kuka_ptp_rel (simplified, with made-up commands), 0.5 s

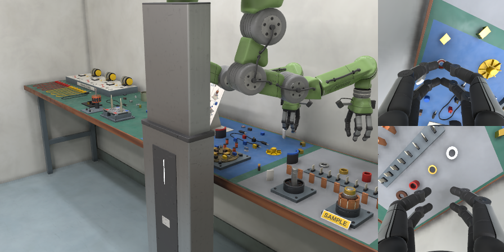R joints 20 -18 81 42 132 132 58, 475 -344 141, 0 0 -100, 60 80 0, 36, tips 18 -26 146, 18 26 147, -18 26 147, -18 -26 146. L joints -23 7 48 42 40 -119 83, 532 3 73, 1 0 -100, -94 -34 -1, 7, tips 18 11 145, 18 -12 144, -18 -7 144, -18 6 144. Torso joints 751. Base. Camera -904 -1057 641, 59 74 -30, 78 -63 -2

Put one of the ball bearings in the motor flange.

R: PTP_REL {A1 -0.02, A2 0.24, A3 -0.25, A4 -0.60, A5 0.62, A6 -0.95, A7 0.65}
L: PTP_REL {A1 1.24, A2 -19.30, A3 8.78, A4 21.12, A5 12.17, A6 -17.77, A7 -28.79}
L: GRIP(0.0)
SET_torso({t1 2.9})
